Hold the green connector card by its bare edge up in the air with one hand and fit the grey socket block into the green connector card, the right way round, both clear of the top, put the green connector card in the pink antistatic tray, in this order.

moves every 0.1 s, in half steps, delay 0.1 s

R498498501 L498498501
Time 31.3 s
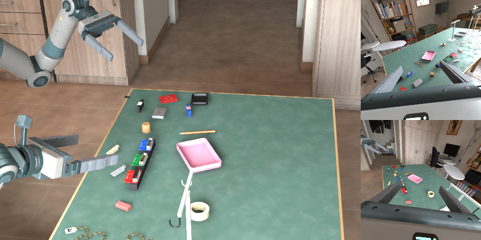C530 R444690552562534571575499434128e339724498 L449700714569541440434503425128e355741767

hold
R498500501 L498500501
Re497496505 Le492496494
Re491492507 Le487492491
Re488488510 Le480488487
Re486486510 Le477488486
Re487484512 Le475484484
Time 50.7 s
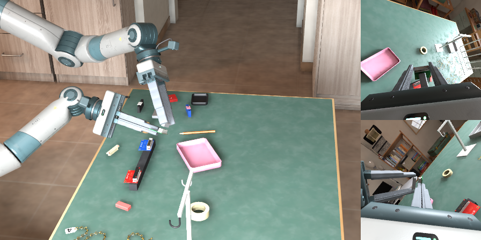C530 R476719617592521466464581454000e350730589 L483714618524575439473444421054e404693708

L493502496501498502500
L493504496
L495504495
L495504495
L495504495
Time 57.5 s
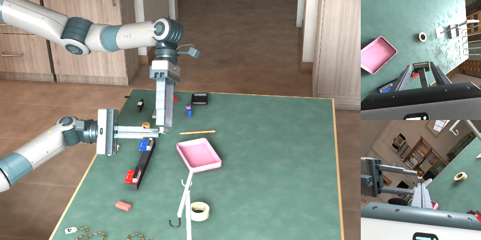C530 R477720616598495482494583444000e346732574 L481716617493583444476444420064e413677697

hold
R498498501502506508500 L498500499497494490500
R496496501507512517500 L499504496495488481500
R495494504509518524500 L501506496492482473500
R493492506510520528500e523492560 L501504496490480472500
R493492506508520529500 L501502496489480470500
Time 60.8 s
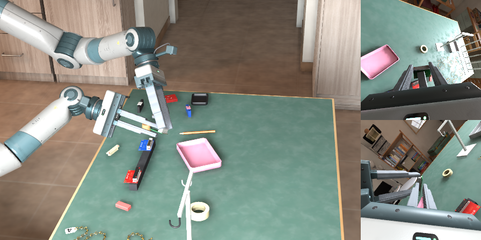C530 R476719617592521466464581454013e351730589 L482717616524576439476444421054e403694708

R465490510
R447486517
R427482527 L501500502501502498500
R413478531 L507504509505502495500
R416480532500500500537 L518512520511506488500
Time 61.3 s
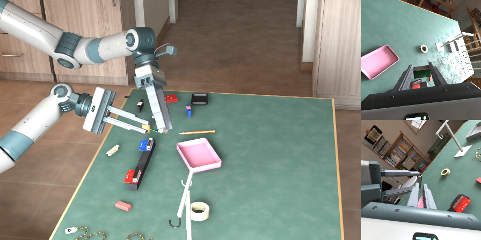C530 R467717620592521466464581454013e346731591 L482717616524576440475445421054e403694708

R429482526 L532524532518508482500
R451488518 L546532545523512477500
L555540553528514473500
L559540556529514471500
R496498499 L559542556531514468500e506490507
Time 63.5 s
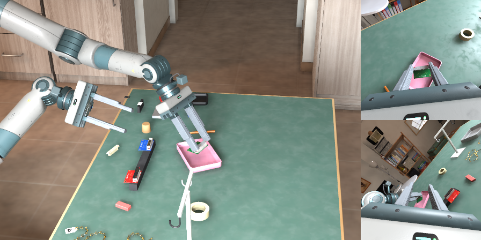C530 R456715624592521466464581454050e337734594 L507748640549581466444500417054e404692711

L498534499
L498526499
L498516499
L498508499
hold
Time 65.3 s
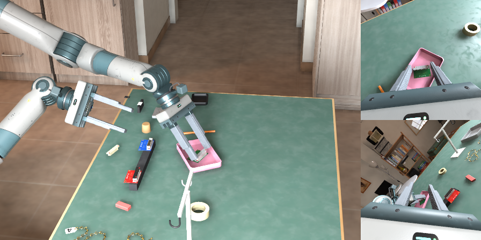C530 R456715624592521466464581454050e337734594 L507754640549581467444500417064e403694709

L484412509
L475396515500500500506
L469388521
L465390522e508478543
L469408517e507482531
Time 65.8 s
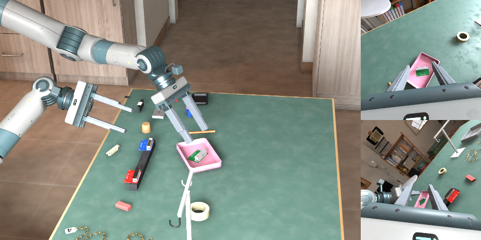C530 R456715624592521466464581454050e337734594 L504737642549580467445500417075e404691717

L477434513
L487462506
hold
hold
hold
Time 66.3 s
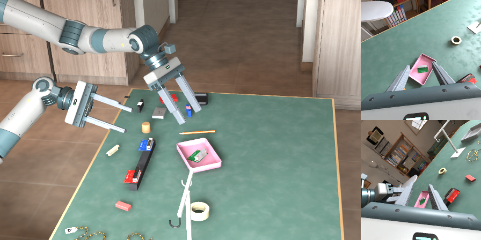C530 R456715624592521466464581454050e337734594 L500725645549581467444500417075e404689722

hold
hold
hold
L497496497
hold
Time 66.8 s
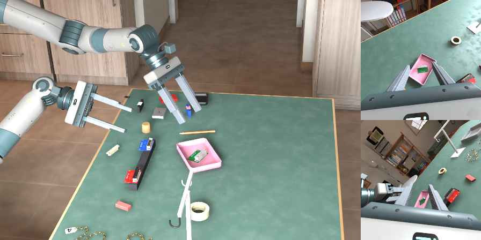C530 R456714625592521466464581454050e337734594 L500724645549581467444500417075e405689722

hold
hold
hold
hold
hold
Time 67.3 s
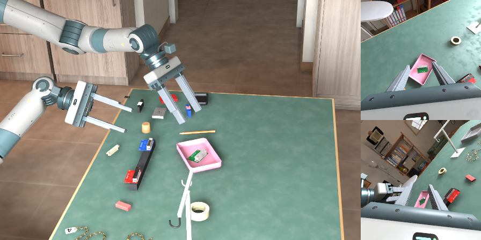C530 R456715625592521466464581454050e337734594 L500724645549581467444500417075e405689722

done
